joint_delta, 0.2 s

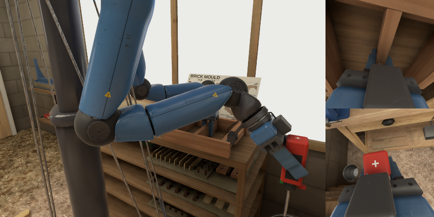R joints 2 -28 131 -34 -72 49, 364 -346 177, 46 -55 -70, -76 -65 1, 46. L joints -2 1 91 1 -91 38, 447 198 23, 2 -1 -100, 59 -81 2, 22. Torso joints 771. Base. Camera -52 -649 455, 29 91 -30, 95 -31 -3

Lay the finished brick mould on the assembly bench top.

R501498502500501500490 L503503497503497497478 B500500500
